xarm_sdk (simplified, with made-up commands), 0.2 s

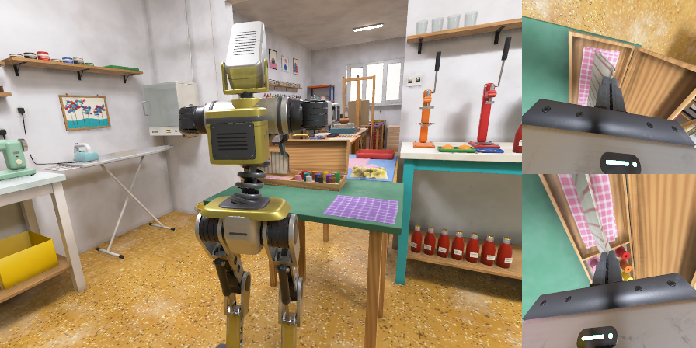R 545 -26 175, 37 -9 -93, 90 -21 38, 2. L 590 166 173, 37 -9 -92, 90 -21 38, 2. Base. Camera -854 -284 399, 94 26 -23, 26 -97 -5
right.set_servo_cartesian([544.7, -25.9, 175.1, 157.7, -0.1, 76.8])
right.set_gripper_position(15)
left.set_servo_cartesian([590.5, 165.8, 173.1, 157.6, 0.0, 76.6])
left.set_gripper_position(15)
base.move(0.0, 0.0, 0.0)

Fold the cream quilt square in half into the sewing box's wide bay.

right.set_servo_cartesian([576.2, -33.2, 171.8, 154.2, -0.2, 76.8])
right.set_gripper_position(10)
left.set_servo_cartesian([621.9, 158.4, 171.8, 153.6, -0.1, 77.1])
left.set_gripper_position(8)
base.move(-0.1, 0.0, 0.0)
